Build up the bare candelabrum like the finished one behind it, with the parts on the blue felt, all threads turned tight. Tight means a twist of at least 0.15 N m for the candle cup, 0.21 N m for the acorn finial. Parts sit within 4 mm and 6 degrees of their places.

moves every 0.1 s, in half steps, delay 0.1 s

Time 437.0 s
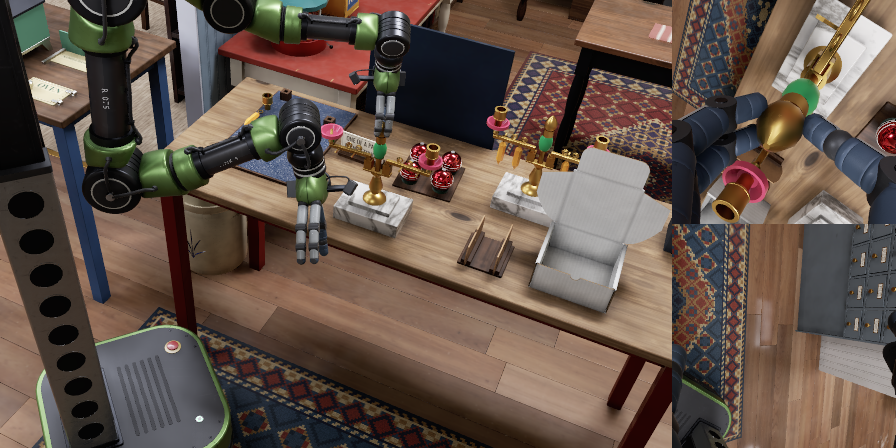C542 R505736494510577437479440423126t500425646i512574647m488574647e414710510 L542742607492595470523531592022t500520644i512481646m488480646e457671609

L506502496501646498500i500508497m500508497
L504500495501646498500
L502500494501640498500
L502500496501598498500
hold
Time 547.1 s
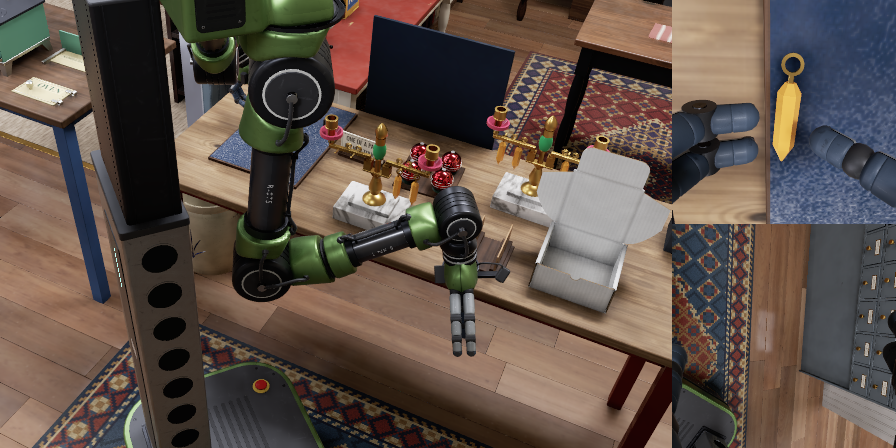C542 R573755462510577437479440423126t500425646i512574647m488574647e482729477 L458794703500600501587500451029t500524630i512477631m488478631e445716628

hold
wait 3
L501500498
L501498498
hold
hold
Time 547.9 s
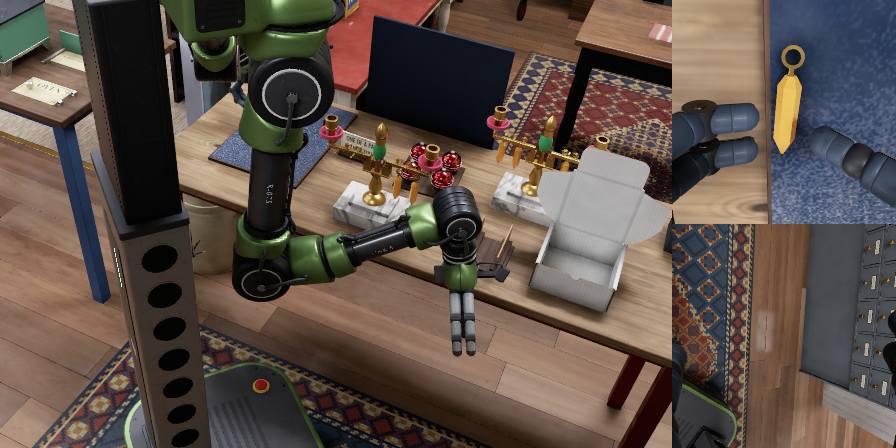C542 R573755462510577437479440423126t500425646i512574647m488574647e482729477 L458794703500600500587500451029t500524630i512477631m488478631e445716628

hold
L502514496
L502530496
L502540496
L501542498
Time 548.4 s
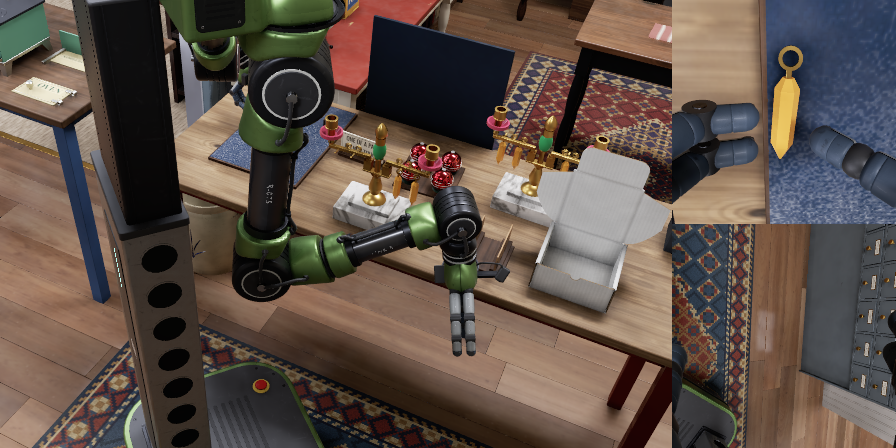C542 R573755462510577437479440423126t500425646i512574647m488574647e482729477 L458797702500600500587500451029t500524630i512477631m488478631e446715629

L501538498
L501530498t500496500i500504500m500504500
L500518500t500495500i500505500m500505500
L498508499500498500500t500495500i500505500m500505500
L498504499500500500500t500495500i500505500m500505500
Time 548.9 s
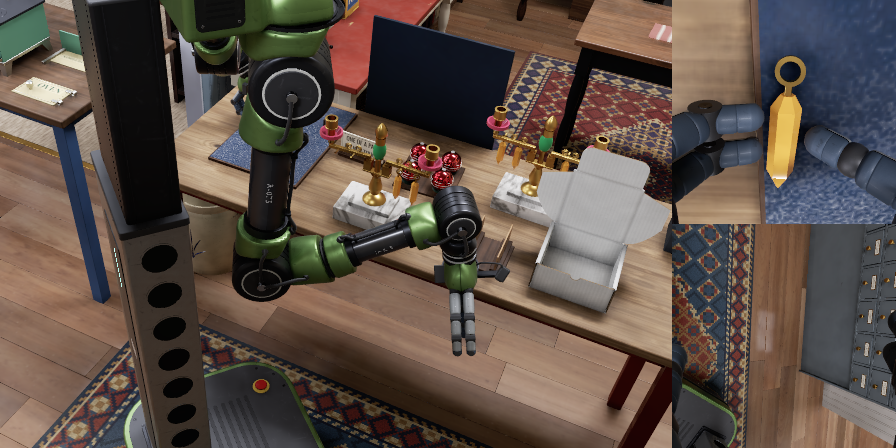C542 R573755462510577437479440423126t500425646i512574647m488574647e482729477 L459803703500600500587500451020t500519630i512482631m488482631e446713632

Lt500495500i500505500m500505500
L499500497t500495500i500505500m500505500
Lt500495500i500505500m500505500
Lt500499499i500501499m500501499
Lt500497497i500502498m500502498
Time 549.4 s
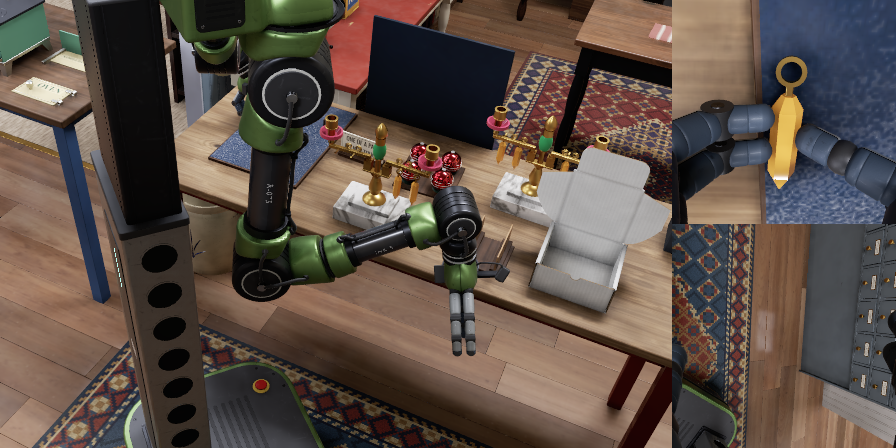C542 R573755462510577437479440423126t500425646i512574647m488574647e482729477 L459803703500600500587500451012t500515631i512486631m488486632e446713633

hold
L499498497t500496498i500503499m500503499
L499482497500502500500m500503499
L501464494503508499500
L506450476515526500500
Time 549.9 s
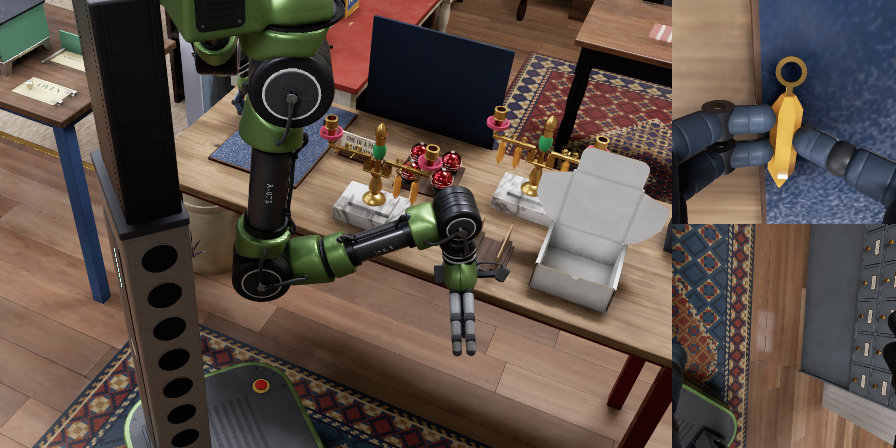C542 R573755462510577437479440423126t500425646i512574647m488574647e482729477 L459800702500600500586500449010t500514629i512487630m488487631e446714631

L513444453530546502500t500497499
L521444426546566504500
L524446413559580510500
L527452401562592518500
L529456395560600528500
